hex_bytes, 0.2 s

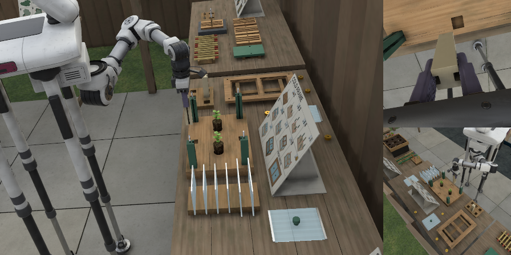R -118 836 1409, 1 100 1, -3 1 -100, 28. Base. Camera 1058, -6 56 82, 99 11 0

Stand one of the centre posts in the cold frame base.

86E8F38EF7F27FE800FFF800800800
